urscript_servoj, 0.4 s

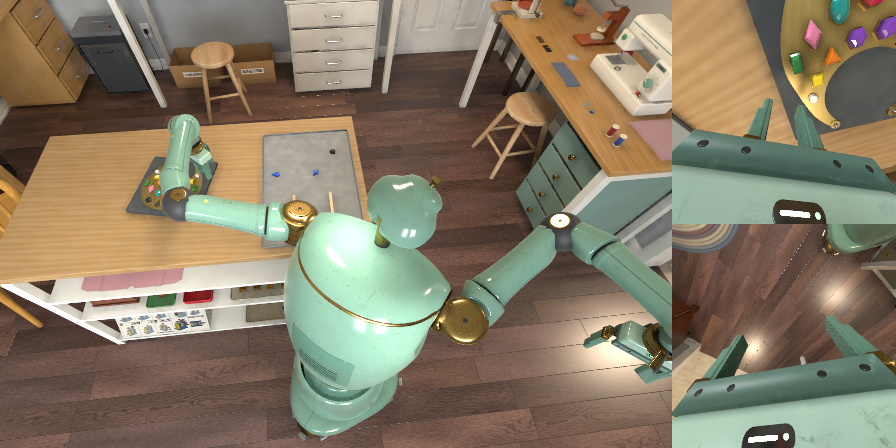R joints 129 13 62 108 15 132 3, 257 -565 193, 0 0 -100, 0 100 0, 110. L joints 92 127 -76 86 136 -111 -7, 184 715 59, 0 0 -100, 5 100 0, 32. Torso joints 146. Base. Camera -243 -139 1009, 45 30 -84, 56 -83 0
servoj([2.2488, 0.2207, 1.0836, 1.8895, 0.2652, 2.2981, 0.0467]) # right
rq_move(0) # right
servoj([1.6022, 2.2129, -1.3242, 1.4989, 2.3703, -1.9361, -0.1163]) # left
rq_move(180) # left
set_torso([0.146])
set_base([0.000, 0.000, 0.0000])

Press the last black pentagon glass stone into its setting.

servoj([2.2439, 0.2203, 1.0860, 1.8914, 0.2682, 2.2977, 0.0470]) # right
servoj([1.5056, 2.1340, -1.2229, 1.7233, 2.3832, -1.8718, 0.1661]) # left
set_torso([0.148])
set_base([0.000, 0.000, -0.0001])
